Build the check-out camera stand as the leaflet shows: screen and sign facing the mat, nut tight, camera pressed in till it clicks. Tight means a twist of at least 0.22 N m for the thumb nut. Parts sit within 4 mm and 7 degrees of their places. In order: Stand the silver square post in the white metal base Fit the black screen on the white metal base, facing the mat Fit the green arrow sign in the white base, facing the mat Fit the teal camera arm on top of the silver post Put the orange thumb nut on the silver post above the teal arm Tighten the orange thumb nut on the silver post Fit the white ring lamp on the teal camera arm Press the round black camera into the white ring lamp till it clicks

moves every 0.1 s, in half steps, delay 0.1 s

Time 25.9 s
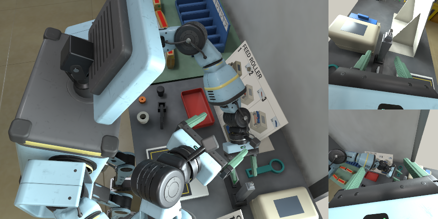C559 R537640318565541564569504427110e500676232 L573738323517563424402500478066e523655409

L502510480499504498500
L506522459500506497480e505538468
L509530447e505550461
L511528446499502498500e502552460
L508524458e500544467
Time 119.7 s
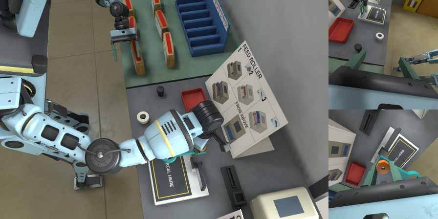C559 R533723346500600500436500423035e462680318 L459735459516559421402502482093e398674552

R502500496500538500500
R502500496500538500500
R502500496502538499500
R499500496502540499500
R501500494500540500500
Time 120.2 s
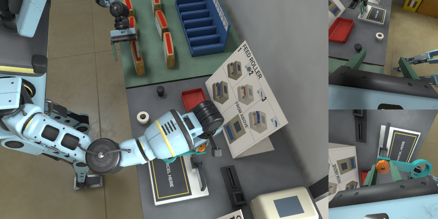C559 R533723346500600500413500450035e462681318 L459735459516559421402502482093e398674552

R501500494500540500500
R501500494500540500500
R501500494500538500500
R499500496500526500500
hold
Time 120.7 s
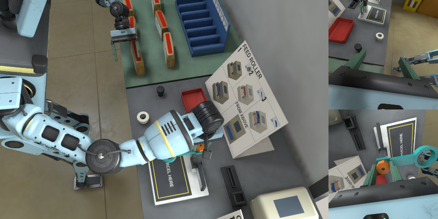C559 R533723345500600500402500482035e462681318 L459735459516559421402502482093e398674552

hold
hold
R502500499500502500516
hold
hold
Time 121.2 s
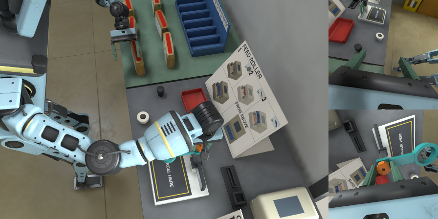C559 R533723345500600501401500484051e462681318 L459735459516559421402502482093e398674552

hold
hold
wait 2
R498480501500498500500
R494460505502494499539
R474458523506476495500
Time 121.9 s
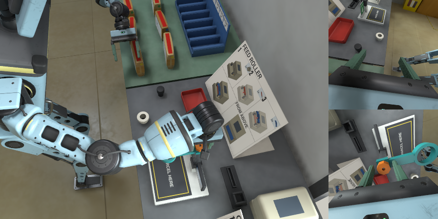C559 R533720345500600501401500483051e462680318 L459735459516559421402502482093e398674552

R451470541514454492500
R435484556517438486500
R427494562518430481500
R423504568518426478500
R423510568519424475500e460518450
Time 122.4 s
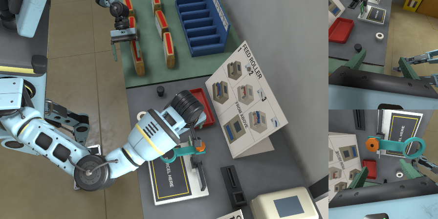C559 R520715357508599514419514444090e455683306 L459735459516559421402502482093e398674552

R425522566515422470500
R428536564514424466500
R434550559513426462500
R441560554512426460500
R445570550509430457500
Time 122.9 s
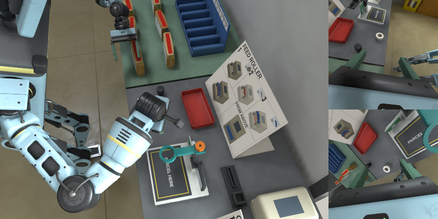C559 R498724376519590539491541409090e442691293 L459735459516559421402502482093e398674552

R449574545508434455500
R452576543506438452500
R452576543505440451500
R451576544502442448500e474526490
R454574541501446446500
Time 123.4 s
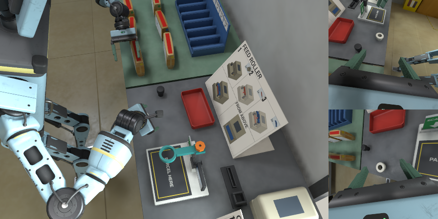C559 R484744388527577558561533428090e433699288 L459735459516559421402502482093e398674552

R457566536502454450500
R463556531501462459500
R473540524500472467500
R481526515500482477500
R491512507
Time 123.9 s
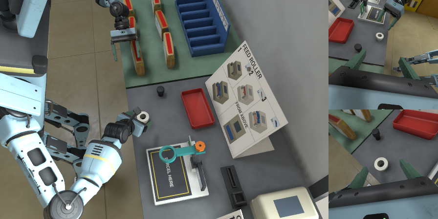C559 R474759397532565569590502457090e429707288 L459735459516559421402502482093e398674552

R498504501500498497500
hold
hold
hold
R501512512
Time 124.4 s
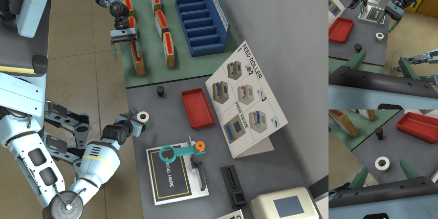C559 R473760397532563570591500459090e429708288 L459735459516559421402502482093e398674552

R502524522500502500485
R505534529
R508538532
R509538531500500503500
R510534525e512522529
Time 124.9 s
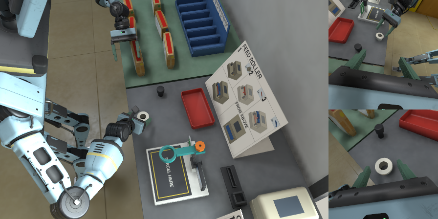C559 R474768404532564570591500458075e430715294 L459735459516559421402502482093e398674552

R508524517e508514519
R503516510e504510512
R499510506e502508506
Re501502502
R502500499
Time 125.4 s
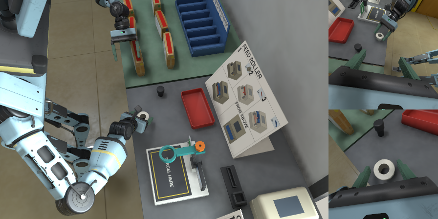C559 R476773408532564570591501458075e432719299 L459735459516559421402502482093e398674552

hold
R502500499500500500460
R500500500500500500460
R500500500500502500460
R500500500500500500460
R500496500500500500490
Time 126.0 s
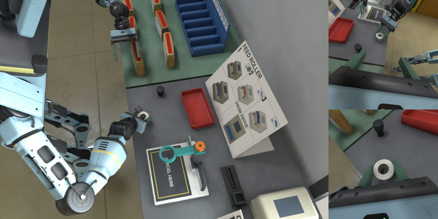C559 R476773407532564570590501457054e432719299 L459735459516559421402502482093e398674552

R500480497500500500490
R502460493500502500490
R511442479500506500500
R518434461500512500500
R524428446500514500500e489448460
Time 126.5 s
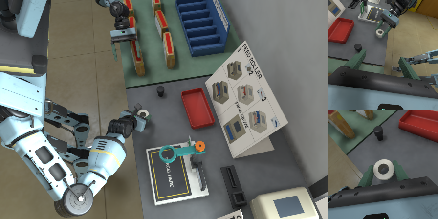C559 R478763404535564569589501454054e432713294 L459735459516559421402502482093e398674552

R527426441502516499500e487440457
R530426438500518497500
R530426438500518500500
R527426438500516500500
R529428437500516500500
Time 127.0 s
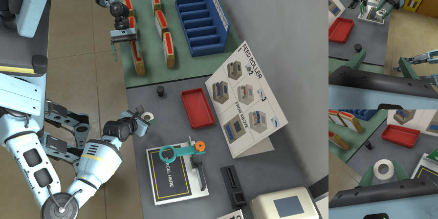C559 R485745389545564563581500442054e428700285 L459735459516559421402502482093e398674552

R529428437500518500500
R529426437500518500500
R527426438500518500500
R527426438500516500500
R528430435499516498500
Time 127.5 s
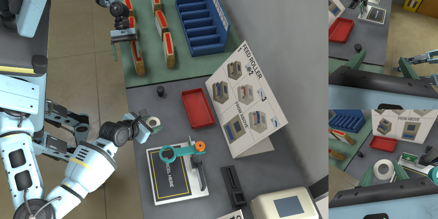C559 R493723370555564554569501428054e418684276 L459735459516559421402502482093e398674552

R530434431499518498500
R534450423500520500500
R537468418502518499500
R537488420502516499500
R529504434500512500500
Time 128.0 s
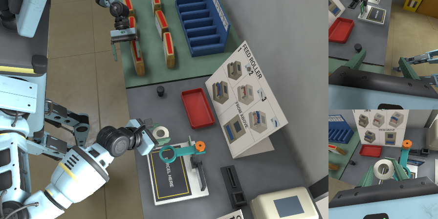C559 R501710351563564544558500418054e411676273 L459735459516559421402502482093e398674552

R519516460499508498500
R508522481
R502516493
hold
hold
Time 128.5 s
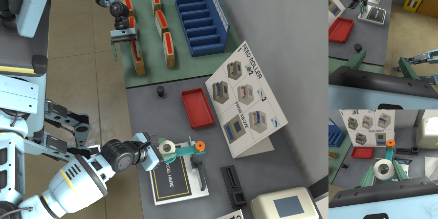C559 R506713341566563540552500415054e408674272 L459735459516559421402502482093e398674552

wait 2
R501502502500500503500
R501508502
R502510503
R501512502501500502500
R501512502
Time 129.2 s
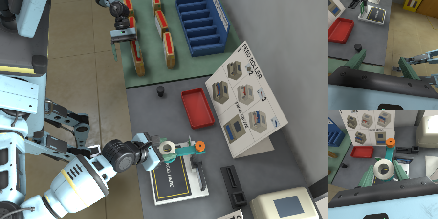C559 R506715342565564540552500415054e409675273 L459735459516559421402502482093e398674552

R501510502
R501510502
R500510500
R500512500
R500512500
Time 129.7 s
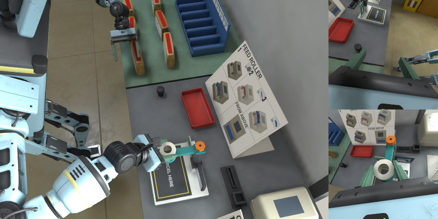C559 R507718342565564540552501415054e410676273 L459735459516559421402502482093e398674552

R500512500
R500510500
R500510500
R500512500
R501512502
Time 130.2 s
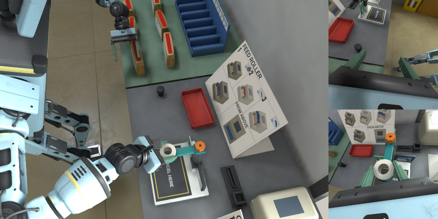C559 R507721342565564540552501415054e410677273 L459735459516559421402502482093e398674552

R501510502
R500510500
hold
R500508500500500503500
hold
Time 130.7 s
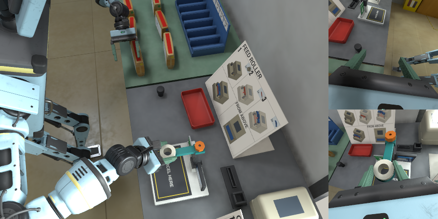C559 R506723342565564541552501415054e410677273 L459735459516559421402502482093e398674552

hold
R502500499500500500500
hold
hold
R500502500
R500500500
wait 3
R500500500500500500519
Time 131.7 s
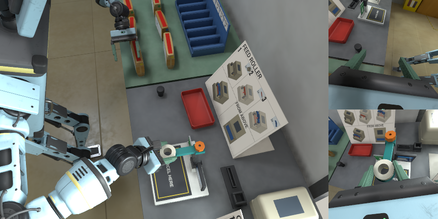C559 R507723342565564541552501415054e410677273 L459735459516559421402502482093e398674552

hold
hold
hold
hold
hold
R492486496
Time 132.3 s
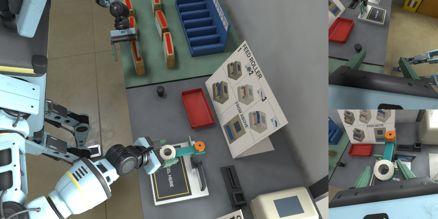C559 R506723342565564541552501415073e410677273 L459735459516559421402502482093e398674552

R482470496
R479458519500496500503
R480458549500490500500
R485480575500486500495
R490512591500486500500
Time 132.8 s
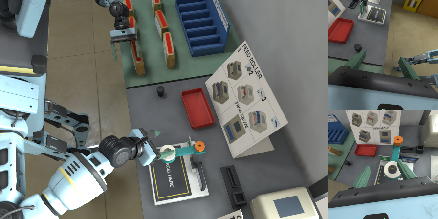C559 R501714351562564544558501418070e411677273 L459735459516559421402502482093e398674552

R491532596502484499500
R490540594502484499500
R490542594502484499500
R490542594502484499500e555558541
R489542593502486499500e553554545
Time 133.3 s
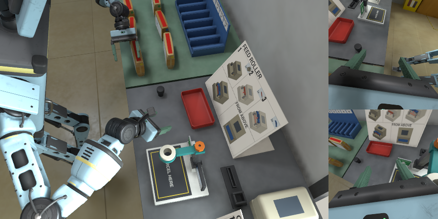C559 R499725377555563554569501428071e427693282 L459735459516559421402502482093e398674552

R489542593500486500500e551554549
R489544593500484500500
R490542591502484499500
R489544593502484499500
R489542593502484499500
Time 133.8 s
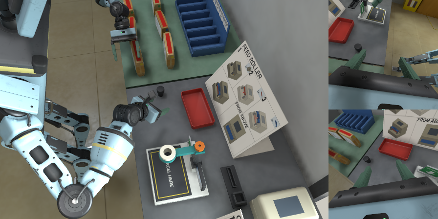C559 R496736403547562562579501439071e439709298 L459735459516559421402502482093e398674552

R490544591502486499500e533542565
R491548589502486499500
R490552584502484499500
R489560577500484500500
R492556565500486500500
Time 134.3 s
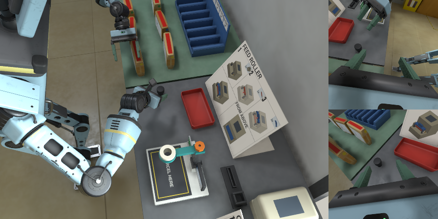C559 R493750427538562569587501451071e446720316 L459735459516559421402502482093e398674552

R492552552502488499500
R494542535502492499500
R496528521500496500500
R497512510500498500500
R500504503
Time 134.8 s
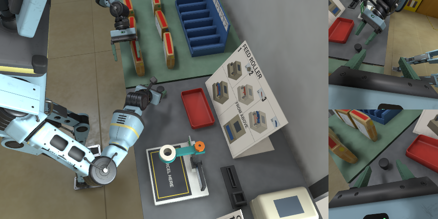C559 R491760436533561572591501458071e447725323 L459735459516559421402502482093e398674552

hold
hold
hold
R505514513
R513528526499498498487e508506529
R516540533e508510537
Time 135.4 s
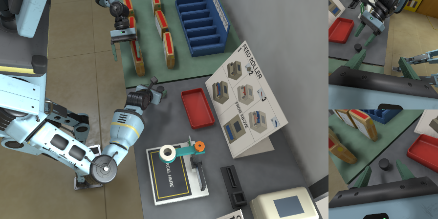C559 R493763438533561572591500458069e448726327 L459735459516559421402502482093e398674552

R517540535e505514539
R511534527e500512533
R508520517e499506521
R503510508e500504510
Re500504503
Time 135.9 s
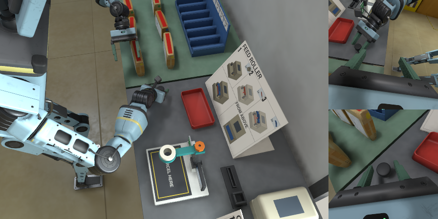C559 R496770445533561572591500458058e448728334 L459735459516559421402502482093e398674552

hold
hold
R500502500500500500460
R500502500502500499460
R500500500502500499460
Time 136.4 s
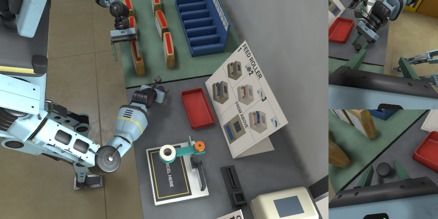C559 R496770445533561572591500458044e448728334 L459735459516559421402502482093e398674552

R502498499500500500460
R500498500500500500490
R500500500500500500490
R500496500500500500490
R500480497500502500500
